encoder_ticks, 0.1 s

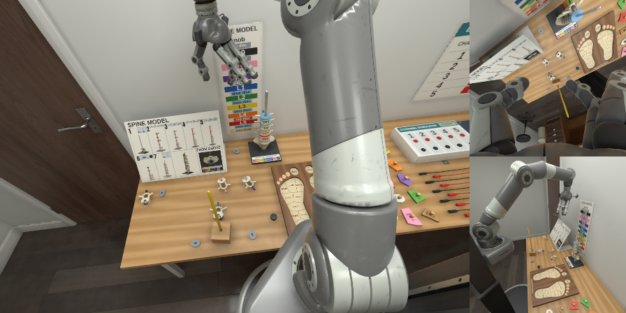R joints 49 40 39 63 -57 111 117, 609 -285 482, -9 7 -99, -97 -21 8, 72, tips 0 -49 175, 30 118 163, 0 47 178, -30 125 157. Torso joints 854. Base. Camera 122 156 858, 46 -44 -77, -76 -64 -8
2604,2500,2489,2764,1399,3306,3383,72,0,-49,175,30,118,163,0,47,178,-30,125,157,854,0,0,2048

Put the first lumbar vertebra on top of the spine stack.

2580,2455,2536,2852,1372,3242,3278,72,0,-49,176,30,123,159,0,47,178,-30,125,157,854,0,0,2048
